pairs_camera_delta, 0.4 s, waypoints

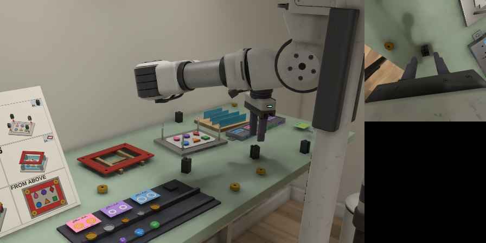R 229 40 1228, -3 95 32, -30 -32 90, 42. Base. Camera 499, 3 -95 -32

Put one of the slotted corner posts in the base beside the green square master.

position x=-3 y=+44 z=+15 rotation rx=-0.1 ry=-0.8 rz=-0.9 | base forward=+0 left=+0 turn_left=+0.0
